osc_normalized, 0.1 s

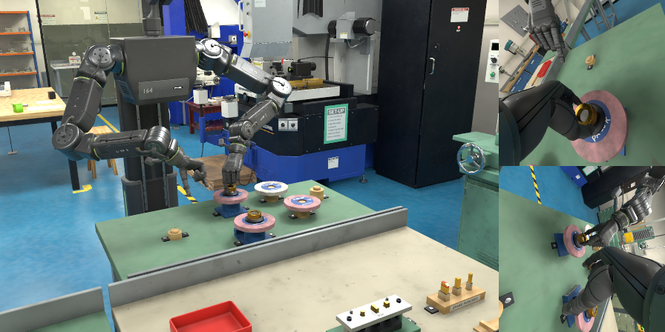R 452 -50 996, 37 15 -92, -37 93 0, 50, tips 12 -4 104, 13 82 105, 5 36 62, -9 34 55, -18 33 50. L 381 109 946, -1 1 -100, -60 80 1, 21, tips 11 -16 104, 11 -64 105, 5 -36 57, -8 -33 51, -17 -33 46. Base. Camera 1716 -663 1498, -80 52 -30, 55 84 -2

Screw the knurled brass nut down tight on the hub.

[0.000, 0.000, 0.000, 0.000, 0.000, 0.000, -0.26, 0.000, 0.000, 0.000, 0.000, 0.000, 0.000, 0.000, 0.000, 0.000, 0.000, 0.000, 0.000, 0.000, 0.000, 0.000, 0.004, 0.003, -0.001, 0.001, 0.002, -0.267, 0.83, 0.000, 0.000, 0.000, 0.000, 0.000, 0.000, 0.000, 0.000, 0.000, 0.000, 0.000, 0.000, 0.000, 0.000, 0.000, 0.000, 0.000, 0.000]
